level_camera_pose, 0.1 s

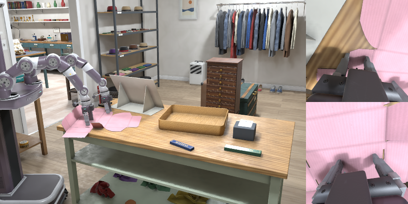R -463 718 1903, 10 100 0, -3 0 -100, 94. L -357 715 2110, 17 98 -12, -10 -10 -99, 47. Base. Camera 1514, -1 30 96, 100 2 0
R384679726510600500497500400094 L411679777517598488490490401047 B500500500

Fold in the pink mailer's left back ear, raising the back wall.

R384682726510600500497500400094 L411677777517598487490489401046
